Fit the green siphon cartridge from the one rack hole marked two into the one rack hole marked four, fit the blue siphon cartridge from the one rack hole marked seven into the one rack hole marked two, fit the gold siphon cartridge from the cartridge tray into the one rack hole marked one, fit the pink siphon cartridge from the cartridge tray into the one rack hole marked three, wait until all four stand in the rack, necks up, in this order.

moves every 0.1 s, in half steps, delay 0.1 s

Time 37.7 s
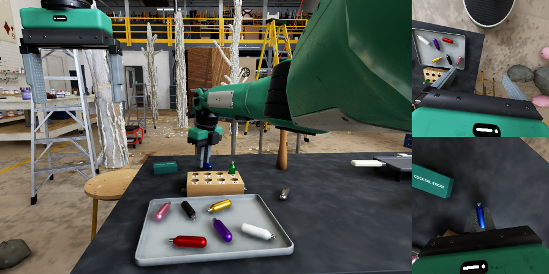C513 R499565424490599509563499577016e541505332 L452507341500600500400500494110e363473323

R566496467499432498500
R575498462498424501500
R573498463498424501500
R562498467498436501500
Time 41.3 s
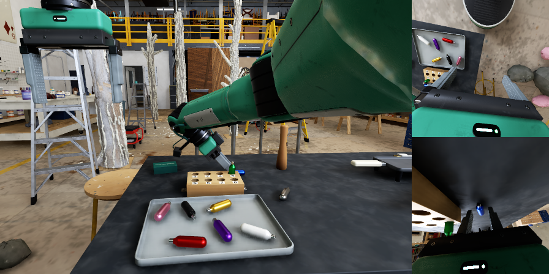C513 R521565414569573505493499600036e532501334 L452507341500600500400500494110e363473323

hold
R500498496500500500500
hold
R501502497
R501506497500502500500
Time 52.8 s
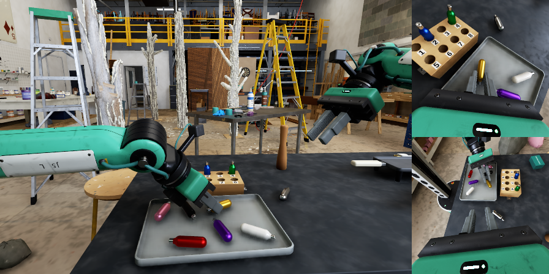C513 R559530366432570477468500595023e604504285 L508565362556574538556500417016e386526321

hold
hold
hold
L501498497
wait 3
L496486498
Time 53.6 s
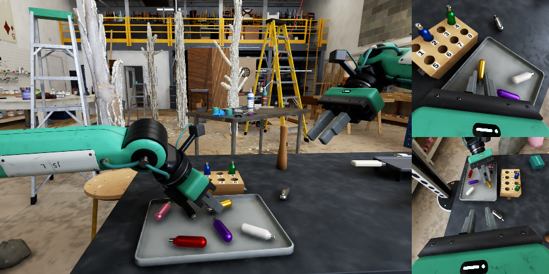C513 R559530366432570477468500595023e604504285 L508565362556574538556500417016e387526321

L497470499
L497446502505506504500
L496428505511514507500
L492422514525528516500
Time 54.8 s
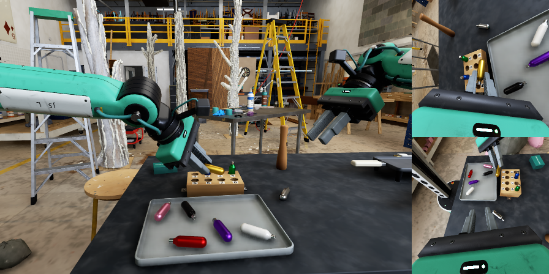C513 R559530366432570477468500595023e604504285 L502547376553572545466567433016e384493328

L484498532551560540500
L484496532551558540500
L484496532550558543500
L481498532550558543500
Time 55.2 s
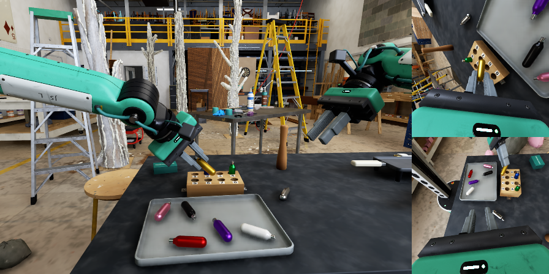C513 R559530366432570477468500595023e604504285 L499546383552570549427566482016e385483329

L482498533551558544500e524446498
L481498532549558545500
L483496531548556546500
L481498532547554545500
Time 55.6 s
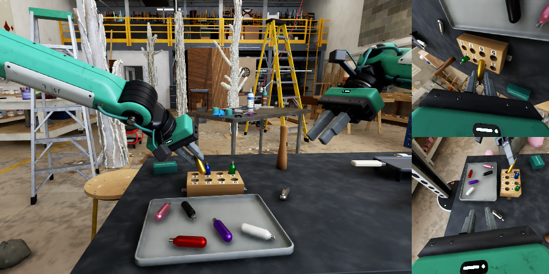C513 R559530366432570477468500595023e604504285 L497546389551569552414542529016e388474328

L483498531545552541500
L487498521533540534500
L490496515523526524500
L496500505512514514500
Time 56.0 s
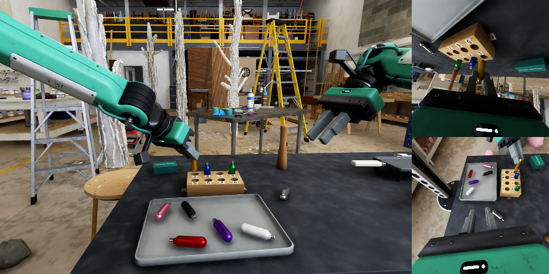C513 R559530366432570477468500595023e604504285 L494546396549567555424503565016e394465327

L496504500
hold
hold
L498498497502500499500
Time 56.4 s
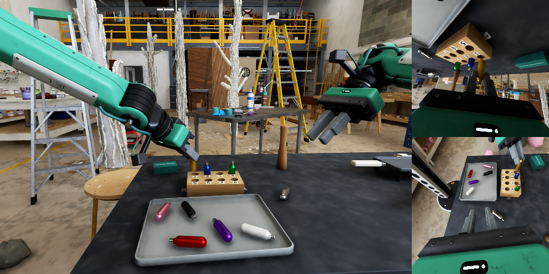C513 R559530366432570477468500595023e604504285 L494547396549568555425500566016e395465327

hold
hold
hold
L502500496
L506504494500502500500
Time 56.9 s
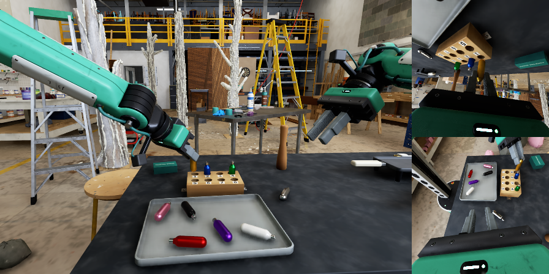C513 R559530366432570477468500595023e604504285 L494547396549567556425500566016e395465327

L506506494
L500508496
L498510497
L498510497
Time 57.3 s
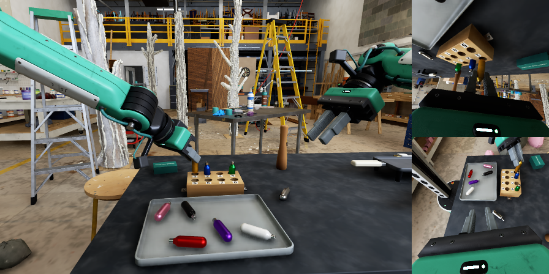C513 R559530366432570477468500595023e604504285 L495549396549567555426500567016e395466327

L498510497
L498508497
L498508497
L498508497
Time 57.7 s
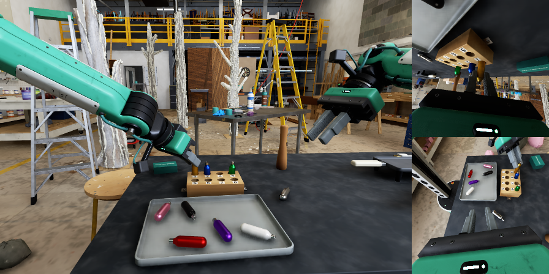C513 R559530366432570477468500595023e604504285 L495551396550567555426500567016e395469328

L498510497
L498510497
L498510497
L498510497
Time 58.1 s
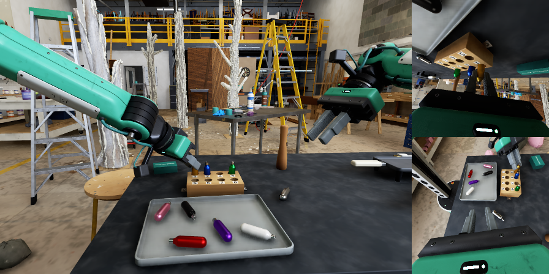C513 R559530366432570477468500595023e604504285 L495554396549567555426500567016e395471328

L498510497
L498510497
L498506497
hold
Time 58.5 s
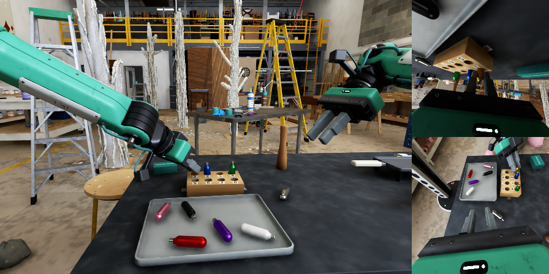C513 R559530366432570477468500595023e604504285 L495556396549567555426500567016e395473328

hold
L498498497500500500515
L498496497500500500507
hold
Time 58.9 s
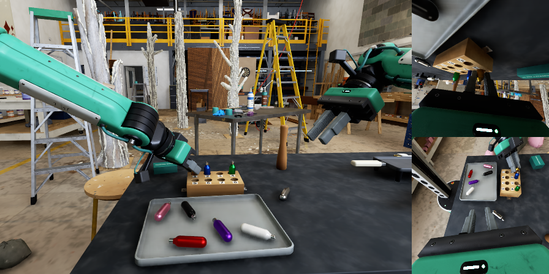C513 R559530366432570477468500595023e604504285 L495557396549567555426500567031e395473328

hold
hold
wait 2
L498484497
L498470497
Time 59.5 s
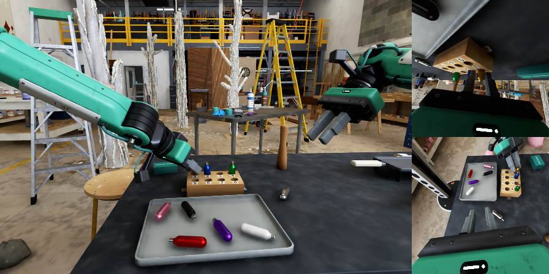C513 R559530366432570477468500595023e604504285 L495556395549567555426500567023e395472328

L496462498e512460493
L496462498498500501513e512462493
L496474493494498501500e513472495
L493490488487496505500e513480495
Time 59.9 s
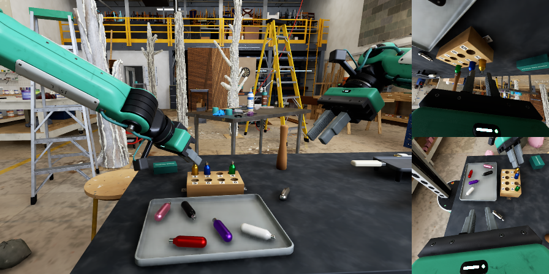C513 R559530366432570477468500595023e604504285 L495549395549568555426500567035e396466327

L489498476474494508500e510488497
L485498465463492512500
L480498454452490516500
L478496446443488521500
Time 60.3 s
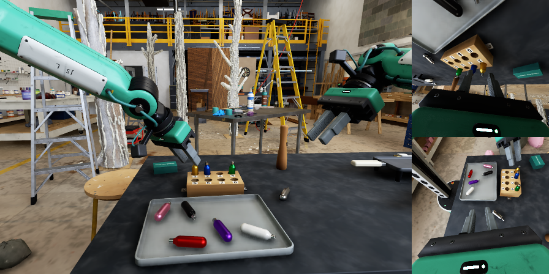C513 R559530366432570477468500595023e604504285 L492549389540583538421509561036e396463326

L477498440438486524500
L478500439437484527500
L477498440438482529500
L477498440439482530500
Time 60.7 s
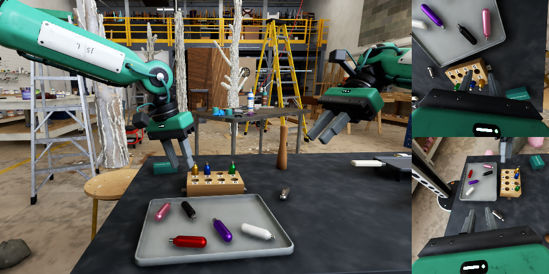C513 R559530366432570477468500595023e604504285 L487549378521598501413518546036e401468327

L475498441441482534500
L475500441442482536500
L476498442448484537500
L476500447452486537500
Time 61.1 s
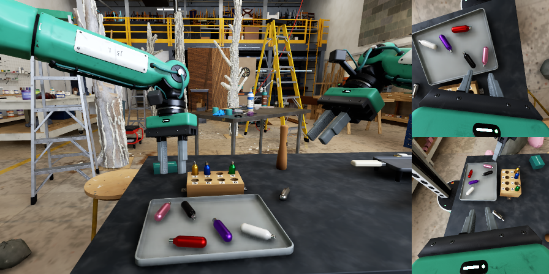C513 R559530366432570477468500595023e604504285 L483549366500593463405511529036e414476327

L481514455460488530500
L486530469474492522500
L489536481486496512500
L492530491
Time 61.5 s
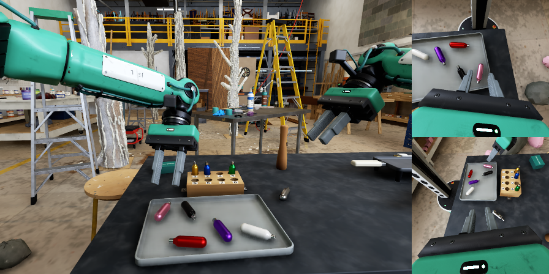C513 R559530366432570477468500595023e604504285 L480554360488582444402500522036e423487325

L495520496498500501500
hold
hold
hold
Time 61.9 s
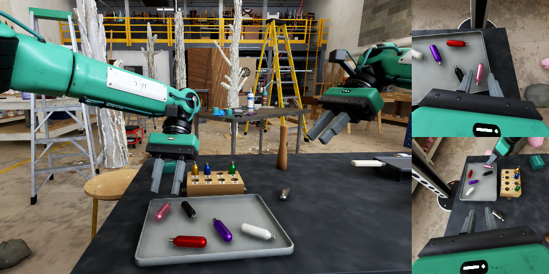C513 R559530366432570477468500595023e604504285 L480556360488582443402500522036e425489324

hold
hold
hold
L495498496
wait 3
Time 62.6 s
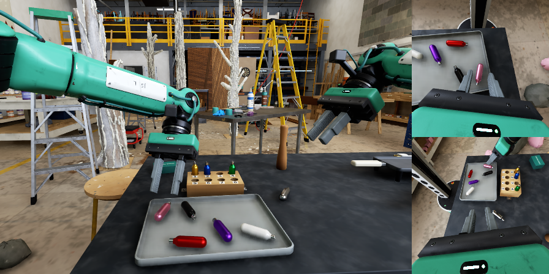C513 R559530366432570477468500595023e604504285 L480556360488582444402500522036e424489325

L498506497
L498514497502502499500
L498528497
L499538498
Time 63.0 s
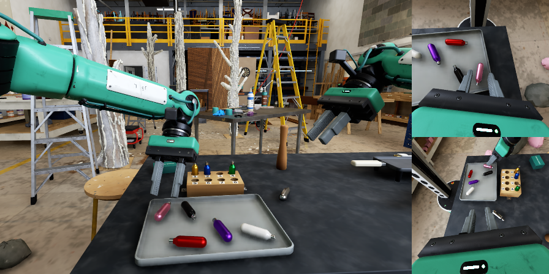C513 R559530366432570477468500595023e604504285 L480560360487582444403500522036e425491324

L498536497500502500500
L498524497
hold
hold
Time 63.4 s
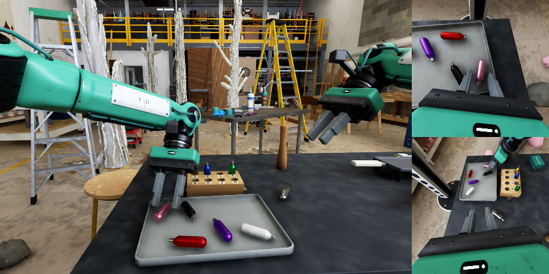C513 R559530366432570477468500595023e604504285 L480566360487582444403500523036e427495323

hold
L495498496500500500464
hold
hold
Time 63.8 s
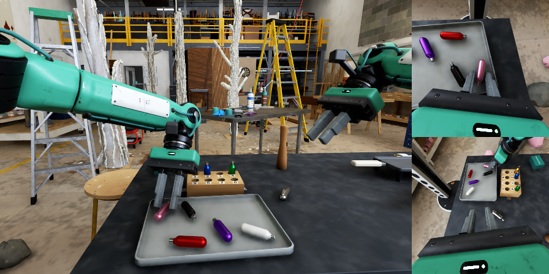C513 R559530366432570477468500595023e604504285 L480566360487582444403500523017e427495323

L498498497
hold
hold
hold
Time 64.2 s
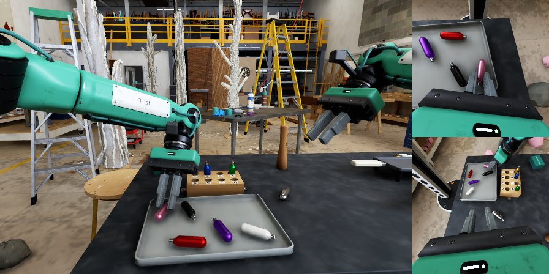C513 R559530366432570477468500595023e604504285 L480566360486582444403500523016e428496323

L498484497
L498468497503500501500
L501440502509498499500e488450507
Re495504507 L507420508517498497500e485428506
L517414522530498496500
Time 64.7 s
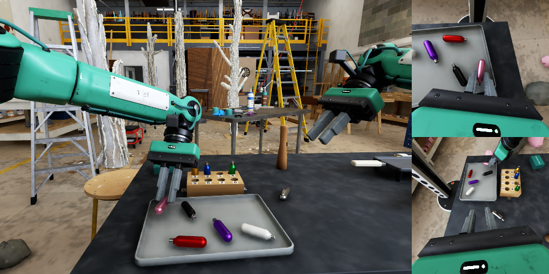C513 R559530366432570477468500595023e604504285 L481560360487583446403499523016e425490324

L530428531544496496500
L537452541557494495500
L539476547562490492500e487446498
L541490550564486491500e494462497
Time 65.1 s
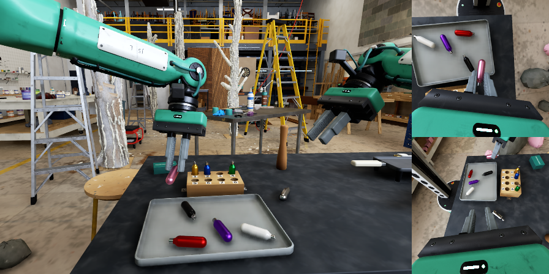C513 R559530366432570477468500595023e604504285 L488545368491597478402495519016e420469324

L541496550562482492500e501476495
L543498551563482494500e514486492
L545498550564484495500e524500493
L544500548565488497500e529516495
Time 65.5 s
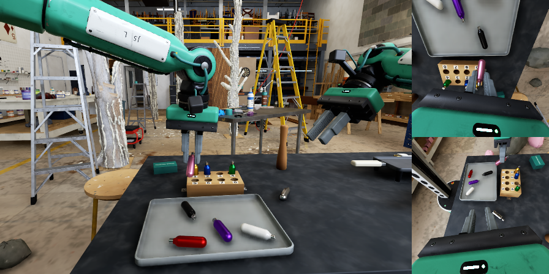C513 R559530366432570477468500595023e604504285 L496544379496598521400495504016e422464323

L543500547565492497500e531534498
L542500549565496497500e532552500
L544498548565496497500e533564497
L537498541558498497500e533566497
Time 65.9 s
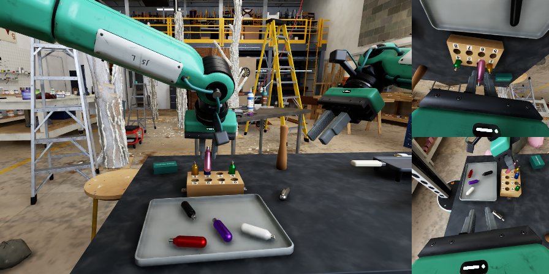C513 R559530366432570477468500595023e604504285 L506544390495579562400497496016e428472322

L530498531546498496500e526566497
L515500519529498497500e520552498
L507504508515498498500e512538497
L499510503507500500500e508526498
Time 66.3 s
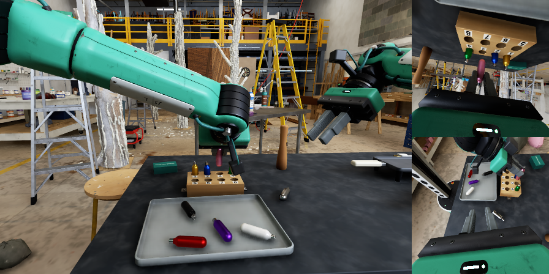C513 R559530366432570477468500595023e604504285 L512544396495559581400500494016e431481322

L497514499e503524498
L496510498e506518499
Le506512499
hold
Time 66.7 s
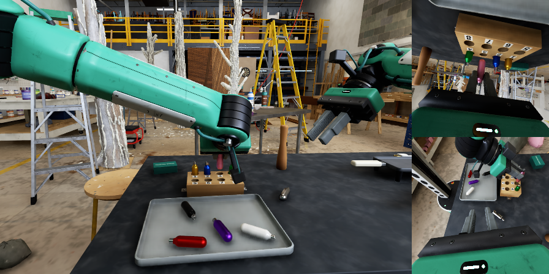C513 R559530366432570477468500595023e604505285 L512547396495557582400500494016e431484322

hold
hold
L497502499
L497508499
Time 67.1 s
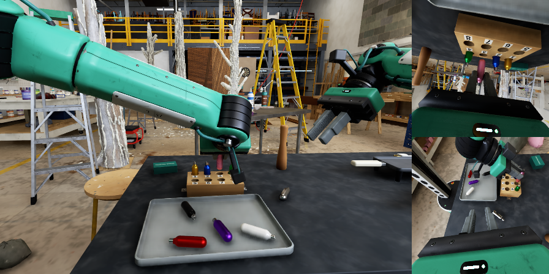C513 R559530366432570477468500595023e604504285 L511547396495557582400500494016e431484322

L496510498
L496510498
L498510497
L499510498
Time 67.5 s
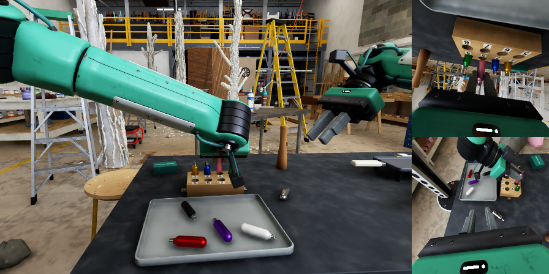C513 R559530366432570477468500595023e604505285 L511550397495557582400500494016e431486322

L499508498
L498508497
L498508497
L498510497
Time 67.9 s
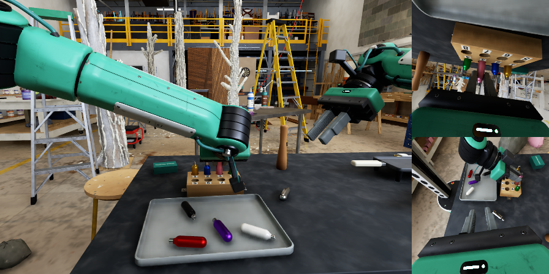C513 R559530366432570477468500595023e604505285 L511552397495557582400500494016e432487322

L498510497
L498510497
L499508498
L499508498
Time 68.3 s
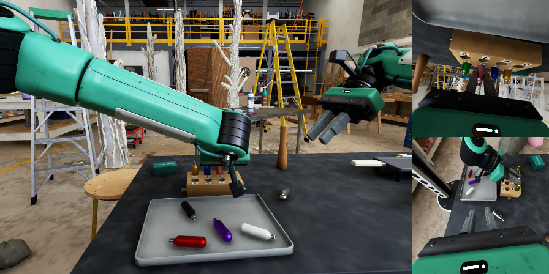C513 R559530366432570477468500595023e604505285 L511555397495557582400500494016e432489322

L498508497
L498510497
L498508497
L498504497
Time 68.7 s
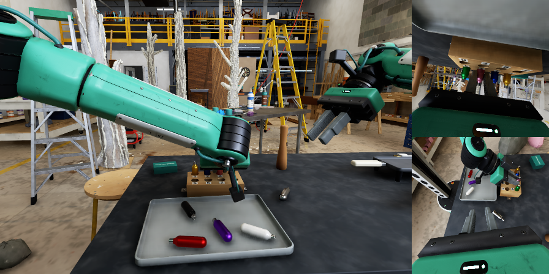C513 R559530366432570477468500595023e604505285 L511557396495557582400500494016e433490321

hold
hold
L497498499498500501515
L497496499498500501507
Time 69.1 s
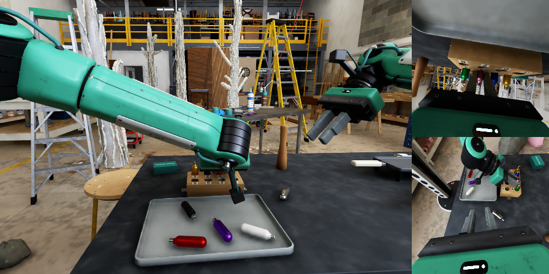C513 R559530366432570477468500595023e604505285 L511557396495557582400500494027e433491321

hold
L498494497
L498484497
L498466497
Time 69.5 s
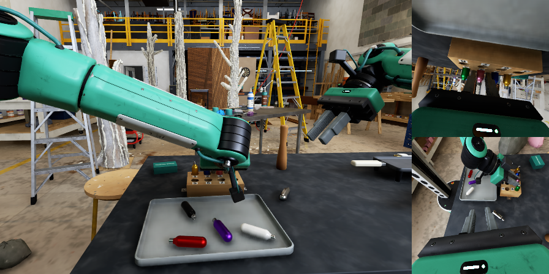C513 R559530366432570477468500595023e604505285 L511556396495558581400499494023e433490321

L498438497
L498414492
L499400470e481442504
L499402454e483444503
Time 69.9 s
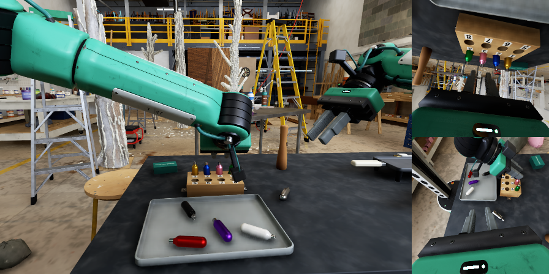C513 R559530366432570477468500595023e604504285 L512541394495558582400499494023e430480322

L500426452
L500454463
L499476478
L499492491
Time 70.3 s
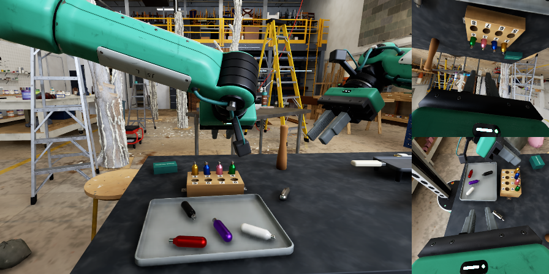C513 R559530366432570477468500595023e604504285 L512530386495558582400500495023e427472322

hold
hold
hold
hold
